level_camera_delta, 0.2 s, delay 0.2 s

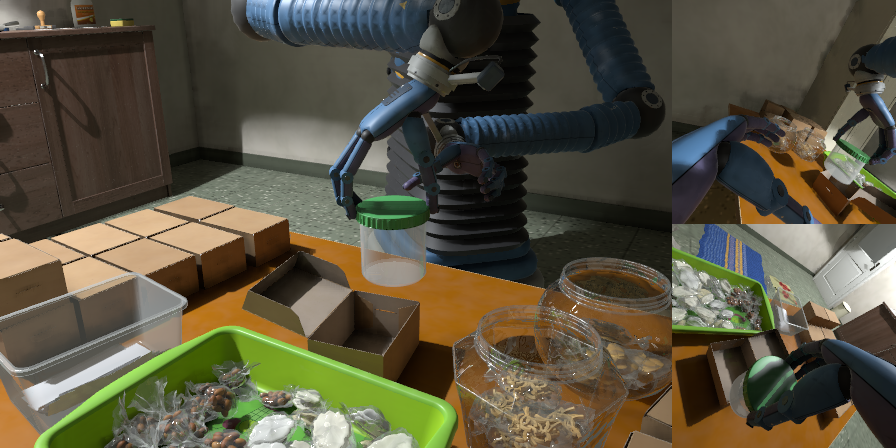R 75 236 718, 8 100 1, -99 8 -9, 86, tips 24 2 146, 18 105 141, 4 102 142, -12 94 138. L 171 279 943, -54 26 -80, -80 16 58, 116, tips 12 26 139, 23 -114 142, 6 -115 142, -11 -116 137. Camera 434, -1 34 94, 100 3 0

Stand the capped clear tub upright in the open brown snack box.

R465512444500497502485t499524500i500493501m500489499r501493500 L514492525500500500500t500500501i501500500m499500500
